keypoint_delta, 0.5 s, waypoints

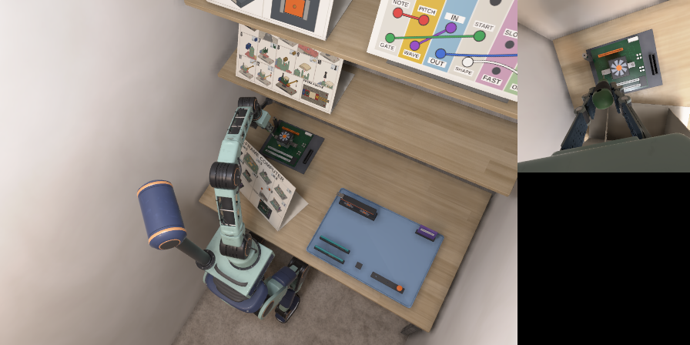R -279 1597 973, 9 97 21, 85 3 -53, 31. Base. Camera 1800, -18 89 42, 98 19 0

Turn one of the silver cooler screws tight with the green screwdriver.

R504500499507511450493491550 B500500500
